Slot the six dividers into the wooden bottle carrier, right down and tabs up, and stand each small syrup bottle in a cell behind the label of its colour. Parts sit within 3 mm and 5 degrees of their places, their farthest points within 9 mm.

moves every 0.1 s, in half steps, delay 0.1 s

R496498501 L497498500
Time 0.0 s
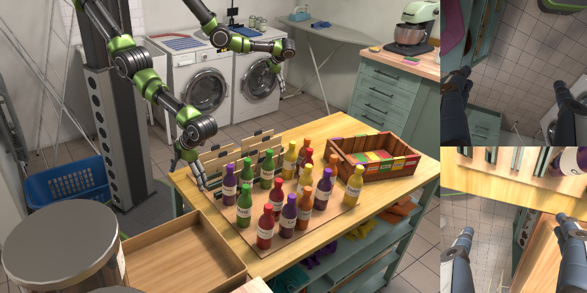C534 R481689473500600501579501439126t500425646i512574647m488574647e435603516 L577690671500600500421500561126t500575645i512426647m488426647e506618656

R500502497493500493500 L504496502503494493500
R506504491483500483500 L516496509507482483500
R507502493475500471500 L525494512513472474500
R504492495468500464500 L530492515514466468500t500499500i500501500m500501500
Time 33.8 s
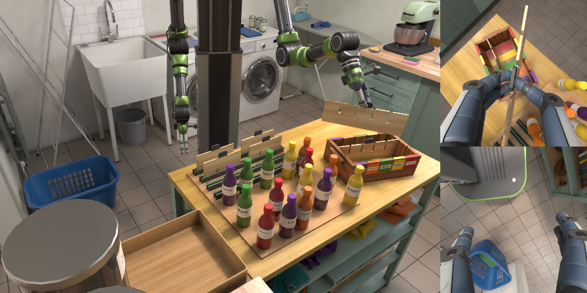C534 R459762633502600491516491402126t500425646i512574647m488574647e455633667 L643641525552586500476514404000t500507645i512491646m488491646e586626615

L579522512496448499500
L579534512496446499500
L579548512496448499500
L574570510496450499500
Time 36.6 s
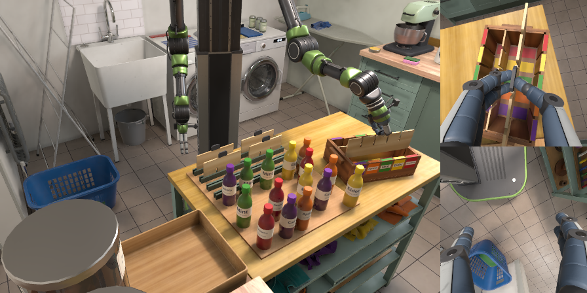C534 R459762633502600491516491402126t500425646i512574647m488574647e455633667 L667673527544585529532515406000t500507645i512491645m488491646e596616604

L501500504
hold
L501508504
L500514502
L500516502
hold
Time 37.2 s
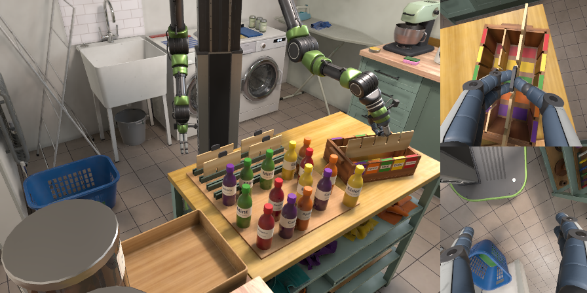C534 R459762633502600491516491402126t500425646i512574647m488574647e455633667 L667674528544585529532515406000t500507645i512491645m488491646e596616604

hold
hold
hold
L499520504
L500542502
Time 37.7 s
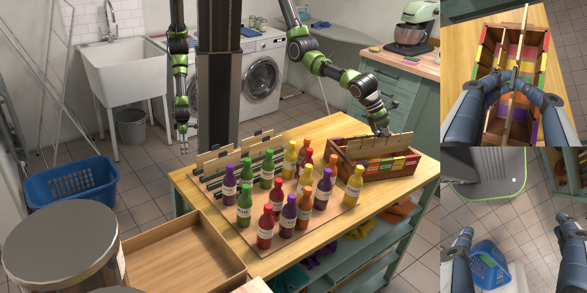C534 R459762633502600491516491402126t500425646i512574647m488574647e455633667 L668675527544585529532515406000t500507645i512491645m488491646e596616604

L500562502
L500572502
L499572504
L499566504
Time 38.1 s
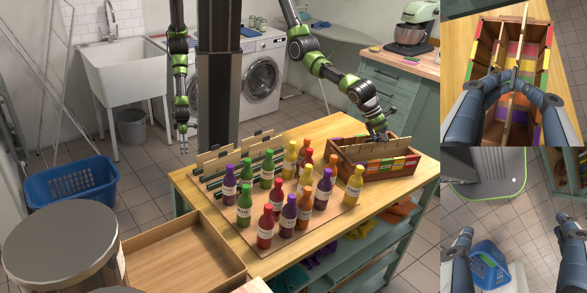C534 R459762633502600491516491402126t500425646i512574647m488574647e455633667 L667682527544585529532515407000t500507645i512491645m488491646e597615602

L502554502
L501542504
L501526504
hold
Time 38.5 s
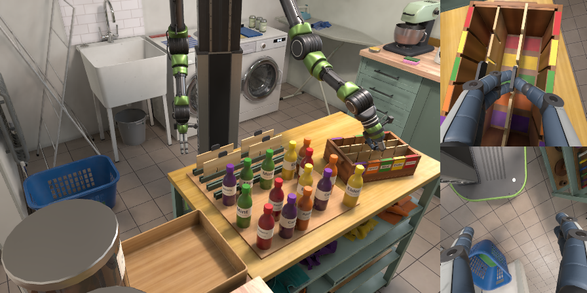C534 R459762633502600491516491402126t500425646i512574647m488574647e455633667 L667691527544585529532515407000t500507645i512491645m488491646e598612599

hold
L497506503
hold
hold
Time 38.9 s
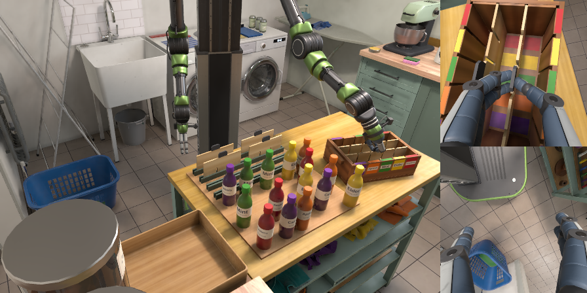C534 R459762633502600491516491402126t500425646i512574647m488574647e455633667 L668692527544585529532515406000t500507645i512491645m488491646e599611599

L497502503t500486493i500514493m500515493
L497498503t500495498i500505498m500505498
Lt500501500i500499500m500499500
Lt500502500i500498500m500498500
Lt500503500i500497500m500497500
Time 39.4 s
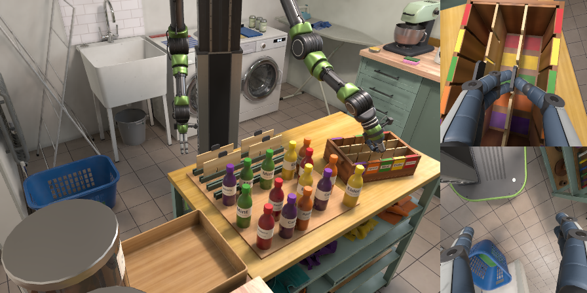C534 R459762633502600491516491402126t500425646i512574647m488574647e455633667 L668692527544585529532515406002t500509645i512490646m488490646e599612599

Lt500504500i500496500m500496500
Li500497500m500497500
Lt500503500i500499500
L500492502t500503500i500499500
L500468502m500499500
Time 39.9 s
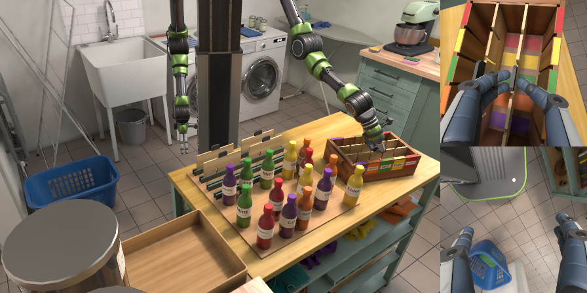C534 R459762633502600491516491402126t500425646i512574647m488574647e455633667 L668692528544585529532515406010t500513645i512486646m488486646e599612599

L500438502
L500400502
L498374502502502498500
L496370501510514494500i500499500
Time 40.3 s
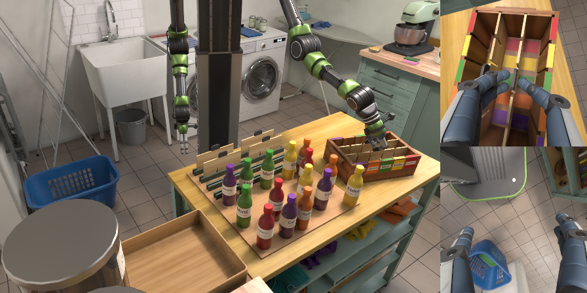C534 R459762633501600491516491402126t500425646i512574647m488574647e455633667 L668685527544585529532515406013t500516645i512486646m488485646e597615602

L494382501519530488500
L491408496533550479500
L490430490544566469500
L486446480551576464500
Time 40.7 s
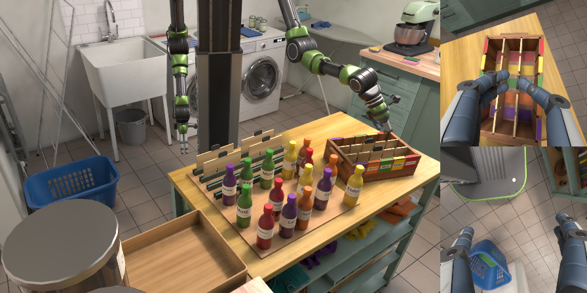C534 R459762633501600491516491402126t500425646i512574647m488574647e455633667 L668667527552580529521521404014t500516645i512485646m488485646e595617605

L482452471554582461500
L476452462554584461500
L471454457554584461500
L462452449554584459500
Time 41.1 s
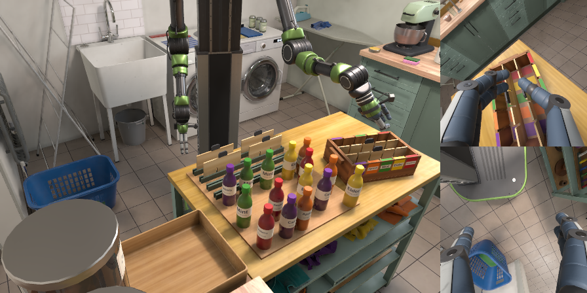C534 R459762633501600491516491402126t500425646i512574647m488574647e455633667 L666658523577560521488546412014t500516645i512485646m488485646e590620606

L455454445552584458500
L446458441552586458500
L438460437550586458500
L430466437550586458500
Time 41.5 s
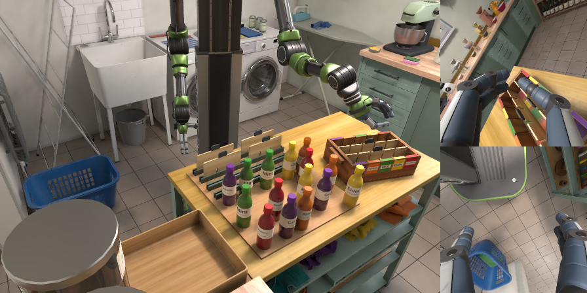C534 R459762633502600491516491402126t500425646i512574647m488574647e455633667 L660651514592539496467573440014t500516645i512485646m488485646e585622608

L420468435550586458500
L412474437550586458500
L401478439550586458500
L393484445548586458500
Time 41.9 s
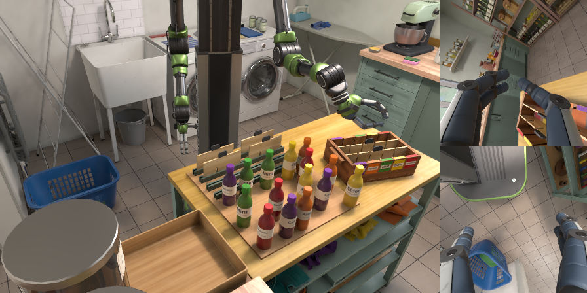C534 R459762633502600491516491402126t500425646i512574647m488574647e455633667 L649646503589524462467592479014t500516645i512485646m488485646e581625611

L384492452549588456500
L378498458547588455500
L372502465547588455500
L370510475546588457500
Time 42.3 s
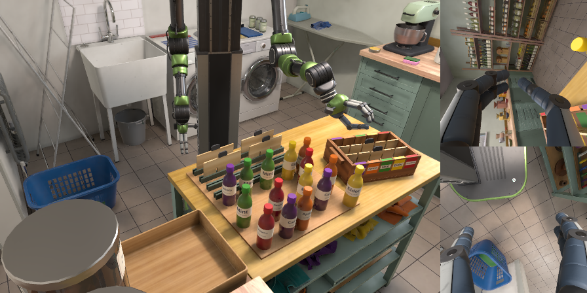C534 R459762633502600491516491402126t500425646i512574647m488574647e455633667 L631644494568519430488598515014t500516645i512485646m488485646e577627614

L367514483544588457500
L366520497544588457500
L365524507543588454500
L367526519543588454500
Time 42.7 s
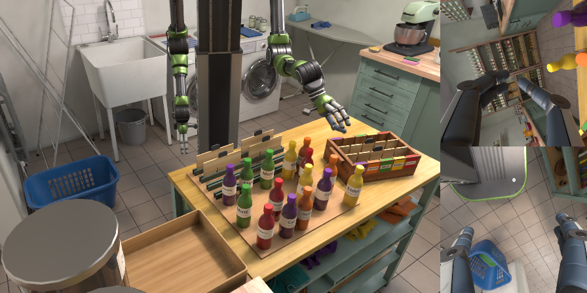C534 R459762633502600491516491402126t500425646i512574647m488574647e455633667 L610646490535527411523590537014t500516645i512485646m488485646e573629618

L370532531543588454500
L374534544543588454500
L380536553543588454500
L387538565541590454500
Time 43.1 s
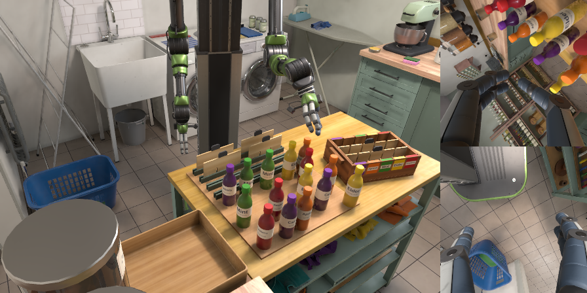C534 R459762633502600491516491402126t500425646i512574647m488574647e455633667 L589651493501544410561571535014t500516645i512485646m488485646e570631621

L396538571541590454500
L406538582541590454500
L415536588539590453500
L428534595539590453500
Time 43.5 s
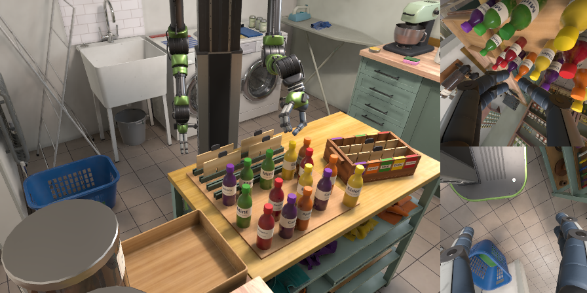C534 R459762633502600491516491402126t500425646i512574647m488574647e455633667 L571658504475565429588546512014t500516645i512485646m488485646e568633626

L439532601539590453500
L451526602538590451500
L462522604538590451500
L473518605538590451500
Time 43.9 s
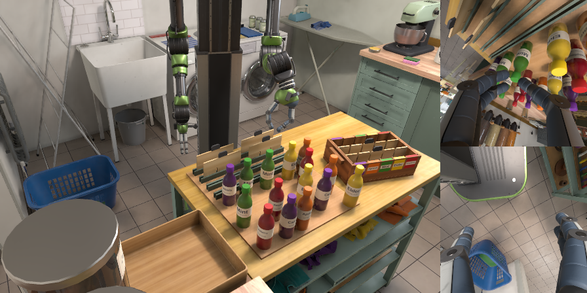C534 R459762633502600491516491402126t500425646i512574647m488574647e455633667 L560663519467585459594524475014t500516645i512485646m488485646e566634630

L483512603537590453500
L494508601537590453500
L502510593535586454500
L505540571526566465500
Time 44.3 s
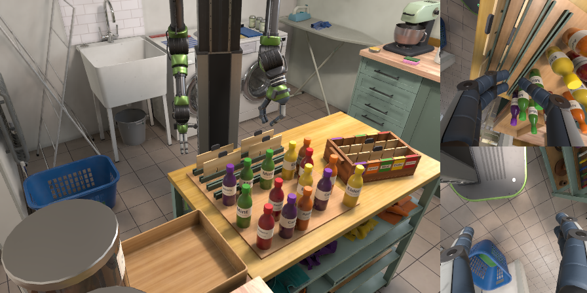C534 R459762633502600491516491402126t500425646i512574647m488574647e455633667 L557666536479597491576510436014t500516645i512485646m488485646e565635634

L505578544517544477500
L503600521
L502602511
L501572504
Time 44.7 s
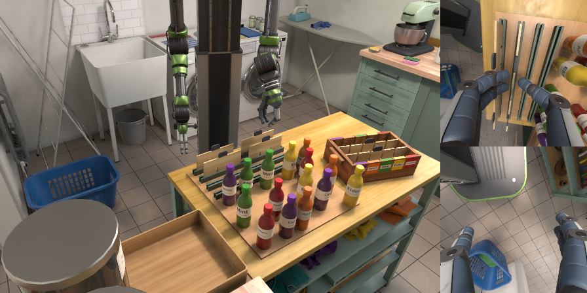C534 R459762633502600491516491402126t500425646i512574647m488574647e455633667 L558675545495600506556508417014t500516645i512485646m488485646e565636639

L499540504
hold
hold
hold
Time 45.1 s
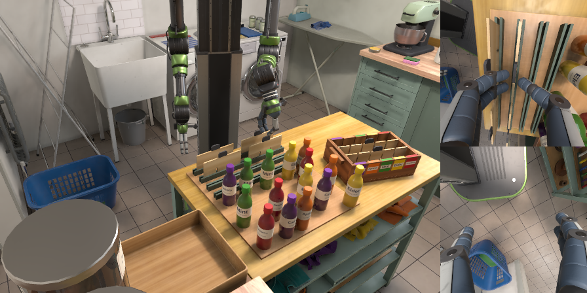C534 R459762633502600491516491402126t500425646i512574647m488574647e455633667 L558684545495600507555509417014t500516645i512485646m488485646e565636641

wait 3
L502500500
hold
hold
L502500502
hold
hold
L501514504
